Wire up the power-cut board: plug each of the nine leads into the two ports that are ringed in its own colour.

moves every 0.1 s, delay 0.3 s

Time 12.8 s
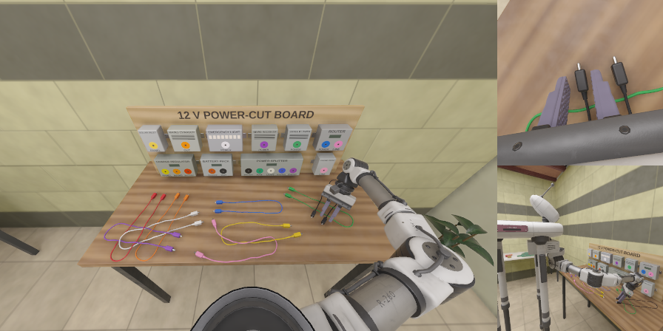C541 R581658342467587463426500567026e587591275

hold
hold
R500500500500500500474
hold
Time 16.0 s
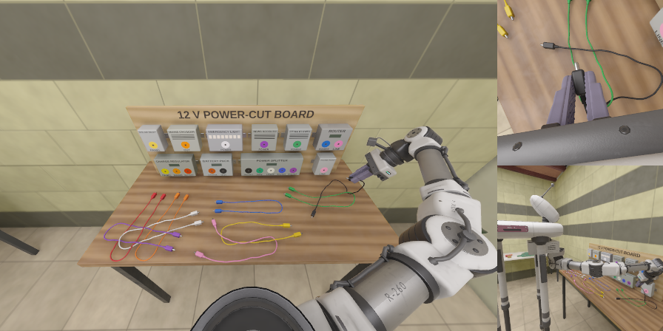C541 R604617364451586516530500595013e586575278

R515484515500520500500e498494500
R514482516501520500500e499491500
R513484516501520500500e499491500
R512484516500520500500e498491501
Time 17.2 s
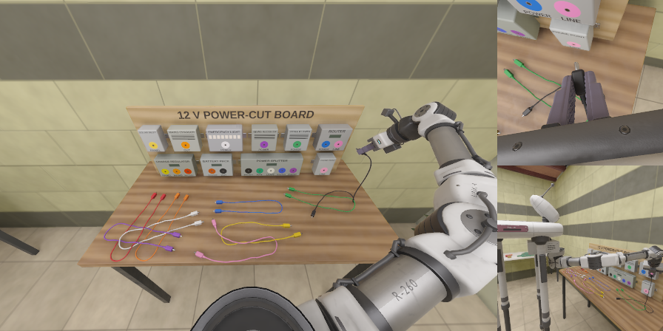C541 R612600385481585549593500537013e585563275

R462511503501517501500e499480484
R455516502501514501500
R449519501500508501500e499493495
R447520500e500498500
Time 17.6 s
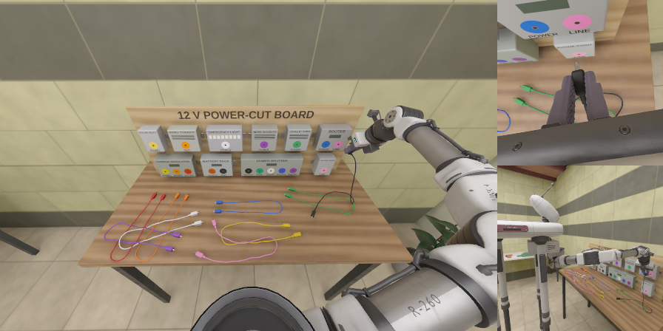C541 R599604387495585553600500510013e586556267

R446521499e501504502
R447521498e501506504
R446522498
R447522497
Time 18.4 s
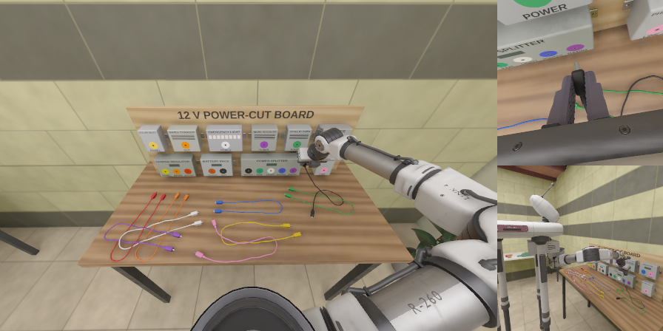C541 R556622385499584553600500503013e585555270

R447522497
R448523497e488506530
R448523498e486507532
R447523499e483511535
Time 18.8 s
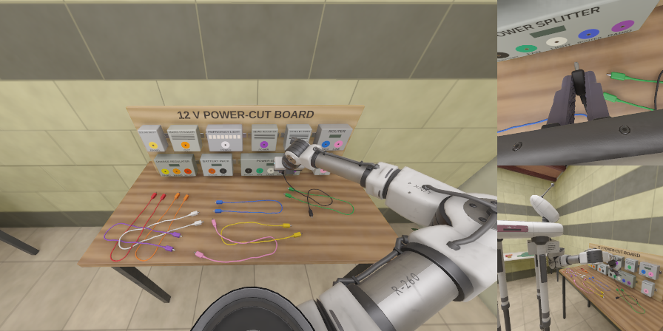C541 R534631384499584554600500503013e582559279

R447523503499500501500e480516538
R449522507e476516539
R460517513
R473512517
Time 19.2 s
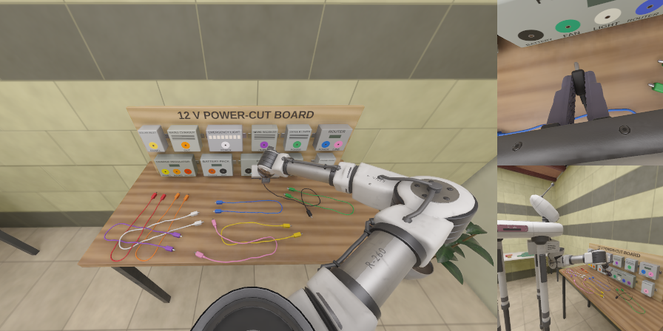C541 R512641384498585553600500503013e576563293

R487505517
R495501513
R499499507
hold
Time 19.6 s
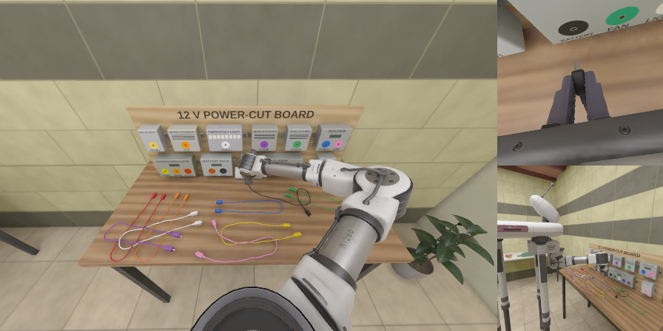C541 R500646390498585553600500503013e568568305

hold
R501500500
hold
hold
R504501504500501499500
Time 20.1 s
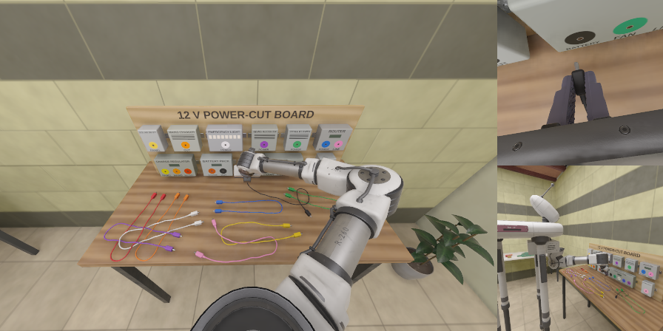C541 R499646392498585553600501503013e567569305

R508501509
R506501509499501500500
R502500507
R500500507500500500500
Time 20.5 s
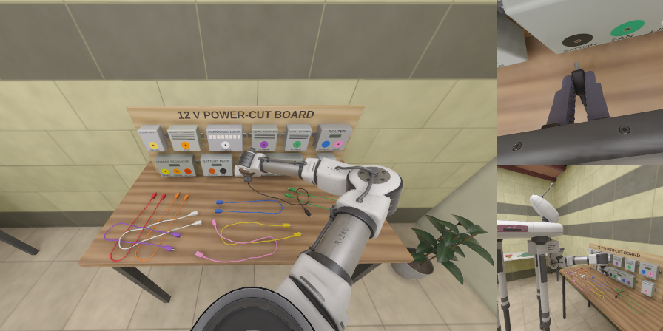C541 R501646393499585553600500502013e567569306

R500500507
R500500507e496499504
R499500508e496499504
R500500508e496500504
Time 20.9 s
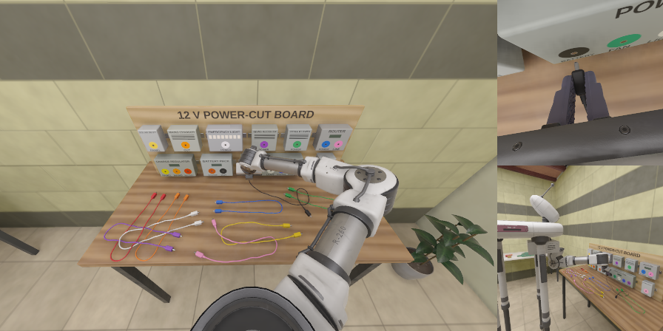C541 R502646396499585552600500502013e566570307

R500500508e496502504
R500500508e497501503
R500500509
hold
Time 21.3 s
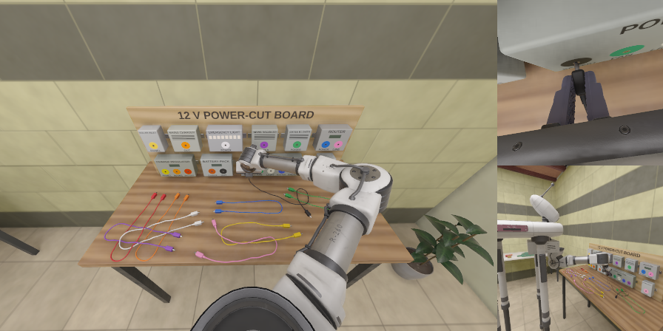C541 R501647399499586552600500502013e564570309

R501500509
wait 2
R500500511
R500500513
R500500515
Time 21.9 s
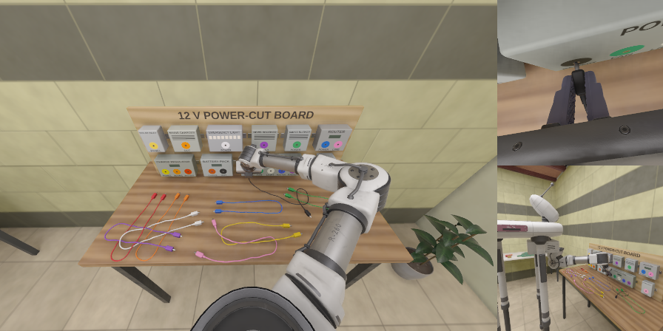C541 R501647399499586550600500502013e564570309

R500500517
hold
hold
R501500508
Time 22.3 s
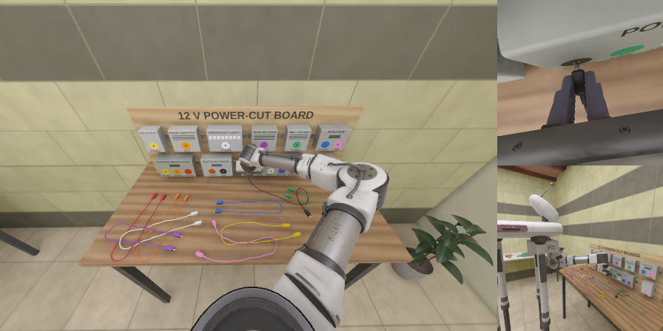C541 R501647400500587549600500502013e563570310

R500499501
R500499498
R500499496
R500501496e501496498
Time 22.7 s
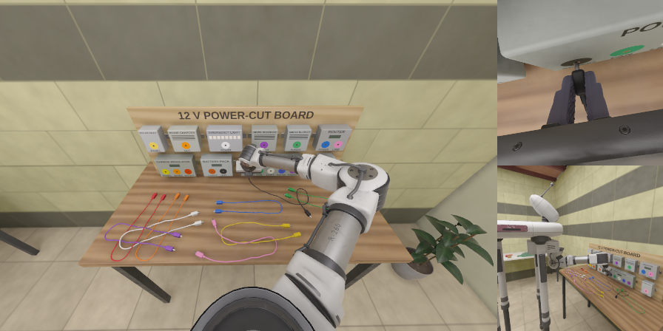C541 R501646398499586551600500502013e564570308

R501503497e499496500
R501502499499500500500
R501501501
R500500503
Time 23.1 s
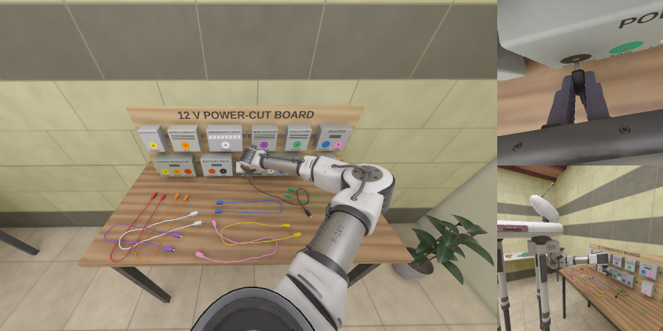C541 R501646397499585552600500502013e565569308

R500500504
R500500506
R499500507
R499500508
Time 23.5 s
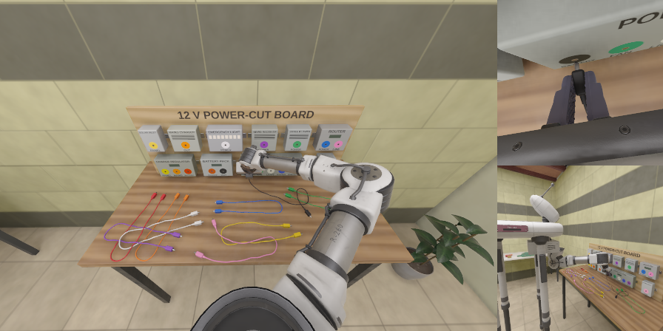C541 R502647398499586552600500502013e564569308

R500499510
R500499510
R500499509
hold
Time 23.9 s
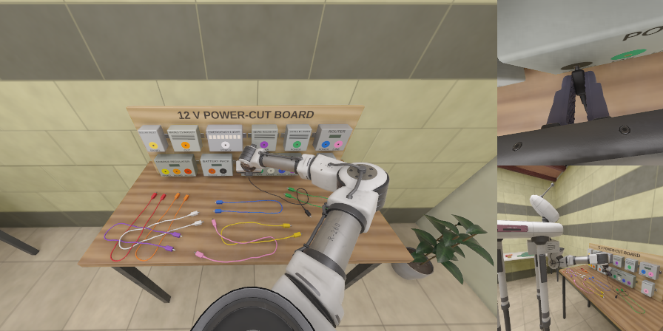C541 R501647401499586551600500502013e563570310

hold
R500499504
R500499502503500500514
R500499501
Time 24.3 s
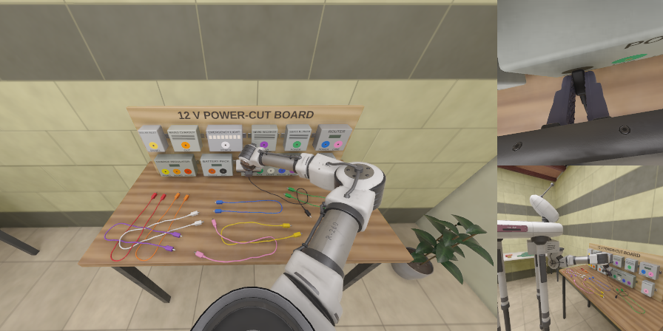C541 R501647401499587550600500501013e562571310

hold
hold
R501499499
R501494493
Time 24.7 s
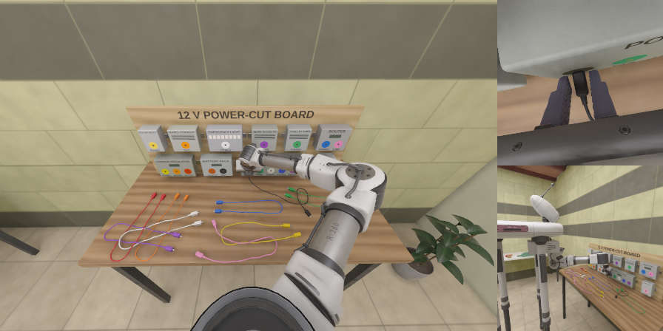C541 R501647401499586552600500501027e563571310

R501487486
R503480477500504500500e508481488
R507478472499510500500
R509481474499515500500
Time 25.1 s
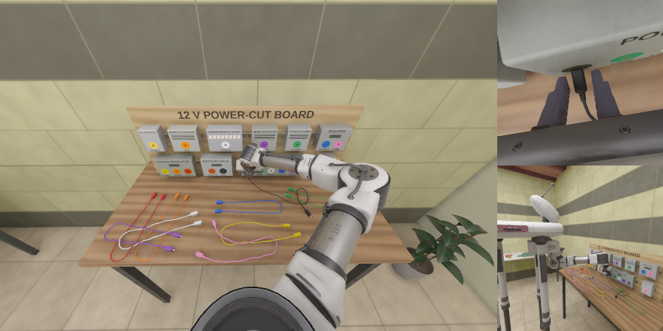C541 R502644398499585552600500501027e565569308

R512487480500518500500
R513493485500520500500
R513495487499520501500e497491500
R512496488499520501500
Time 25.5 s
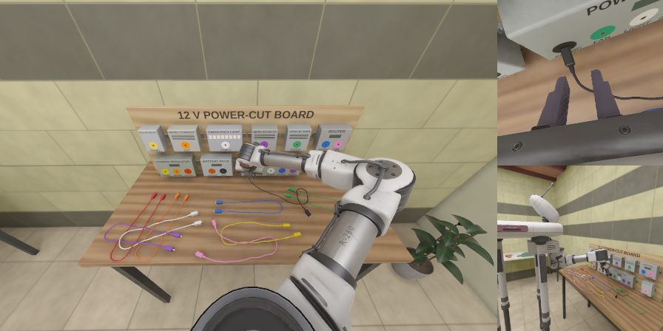C541 R505637388509585551598500482027e567562303

R513497488499520500500
R514498488500520500500
R514498489500520500500
R514498489500520500500e497496502
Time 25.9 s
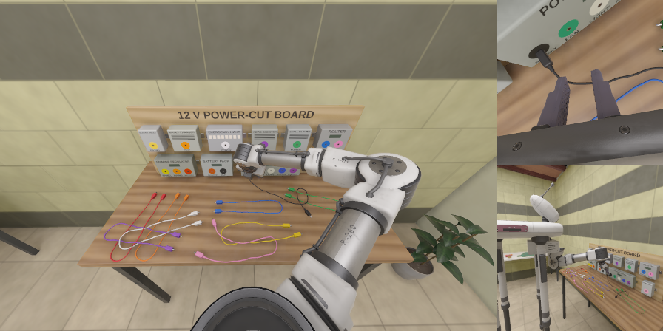C541 R511635383523586546589500455027e566559303

R514499489499519500500e497497502
R514499488499519500500e497498502
R514500488499520500500e498499502
R514500488500520500500e498499502
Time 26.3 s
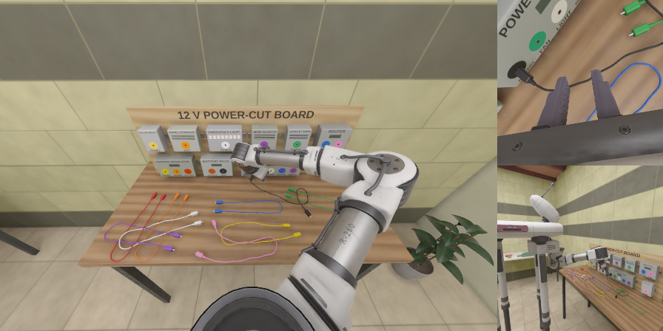C541 R517634378535586538573500431027e566558304

R514500489500520500500e499500501
R514501489500520500500
R514501489499520500500
R515501489499520500500
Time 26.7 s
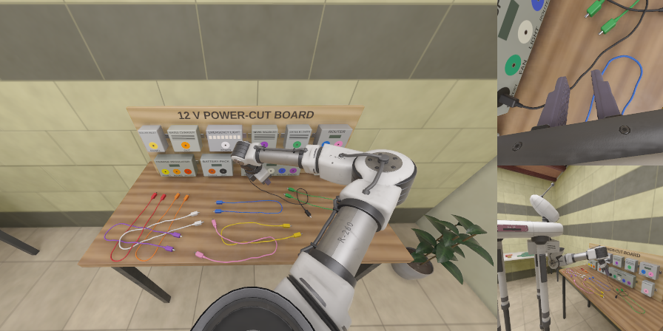C541 R523634373544586526550500414027e565558304

R515501489500520501500
R515501489500520501500e502500498
R515502489500520500500
R515502489500519500500
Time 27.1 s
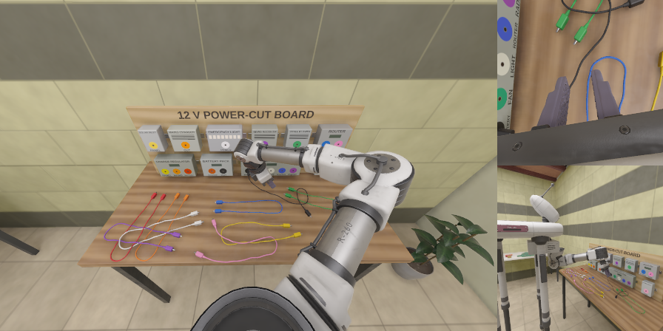C541 R529634369549586512523500403027e566560304

R515503490500519500500
R515503490499520500500
R515503491499520500500
R516504491500520500500e504504497
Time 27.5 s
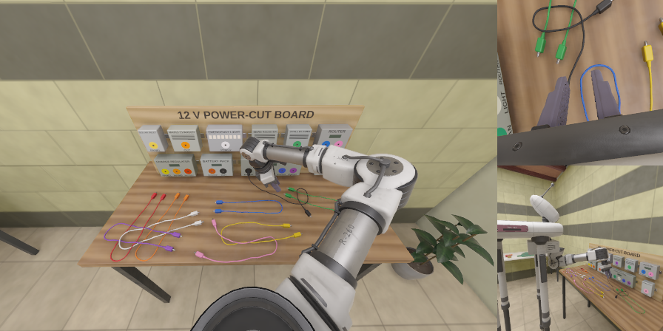C541 R535635364551586498495501400027e567561303

R516504492500520501500e504502496
R516504492500520501500e503498496
R516504493500519500500e500491497
R517505494500519500500e501494497
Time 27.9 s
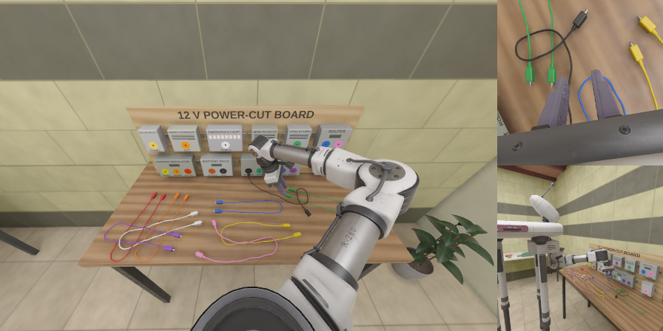C541 R541636361547586483467500406027e568563302

R516505494500520500500e503502497
R517506494500520500500e505508497
R517507496500520500500e502501498
R518508496500520500500e500495498
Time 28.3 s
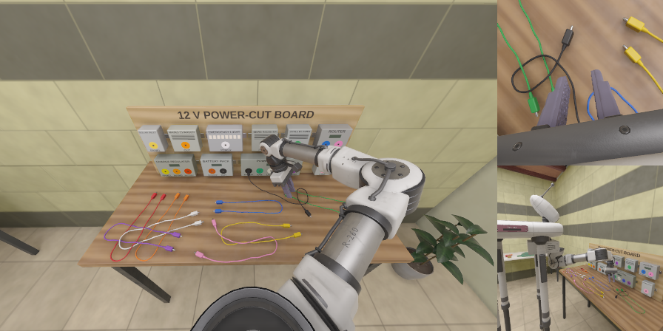C541 R548638358541586471441500419027e569562301

R519508498500519500500e501498498
R521510498500516501500
R522511499500512501500
R518509500500507500500
